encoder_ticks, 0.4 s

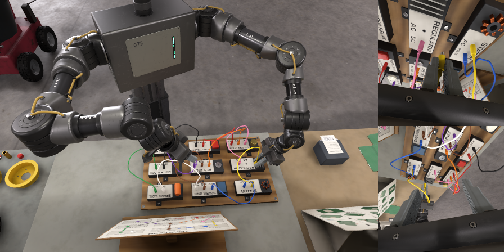R joints 96 27 -86 103 -67 17 69, 508 -55 352, -7 49 -87, -98 -21 -4, 69. L joints 88 31 -127 67 -40 40 28, 580 259 133, -16 -48 -86, 95 -32 0, 11. Torso joints 906. Base. Camera 884 -238 1032, -55 28 -79, 45 89 0
3137,2358,1067,3216,1288,2236,2828,69,3054,2402,604,2812,1594,2503,2368,11,906,0,0,2048

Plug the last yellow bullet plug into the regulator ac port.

3147,2527,1051,3416,1233,2236,2789,69,3012,2454,625,2916,1621,2402,2380,0,903,0,0,2048
